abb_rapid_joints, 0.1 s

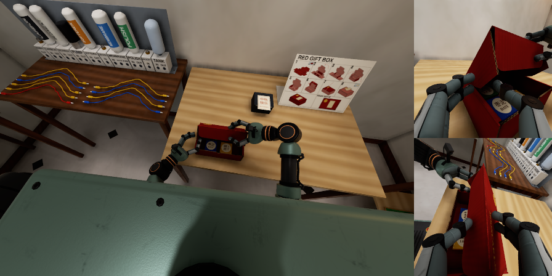R joints -3 4 115 55 -87 3, 446 -71 178, 25 78 -57, 93 -3 36, 35, tips 0 -27 146, 12 23 147, -12 27 147. L joints -26 0 97 115 -40 -26, 434 103 110, 82 -58 0, -58 -81 9, 31, tips 0 26 145, 12 -22 146, -12 -23 147. Torso joints 756. Base. Camera 114 7 738, 46 5 -89, 12 -99 0
T_ROB_R: MoveAbsJ [-3.1,4.2,114.7,55.1,-87.3,2.6], vmax, fine, tool0;
T_ROB_R: g_MoveTo 34.9;
T_ROB_R: Set_thumb [0.0,-27.1,145.5];
T_ROB_R: Set_index [11.5,22.9,146.7];
T_ROB_R: Set_middle [-11.5,26.8,146.8];
T_ROB_L: MoveAbsJ [-26.3,0.2,96.8,115.1,-39.6,-26.3], vmax, fine, tool0;
T_ROB_L: g_MoveTo 31.5;
T_ROB_L: Set_thumb [0.0,25.9,145.1];
T_ROB_L: Set_index [11.5,-22.2,146.4];
T_ROB_L: Set_middle [-11.5,-23.1,146.7];
Set_torso [756.2];
Set_base [0.0,0.0,0.0];

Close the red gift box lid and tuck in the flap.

T_ROB_R: MoveAbsJ [-3.3,4.0,114.4,54.9,-87.0,2.1], vmax, fine, tool0;
T_ROB_R: g_MoveTo 32.7;
T_ROB_R: Set_thumb [0.0,-26.0,145.1];
T_ROB_R: Set_index [11.5,22.4,146.3];
T_ROB_R: Set_middle [-11.5,23.9,146.1];
T_ROB_L: MoveAbsJ [-28.9,1.1,97.9,117.6,-40.1,-28.5], vmax, fine, tool0;
T_ROB_L: g_MoveTo 30.5;
T_ROB_L: Set_thumb [0.0,24.6,145.3];
T_ROB_L: Set_index [11.5,-22.2,146.6];
T_ROB_L: Set_middle [-11.5,-23.0,146.4];
Set_base [0.0,0.1,0.0];
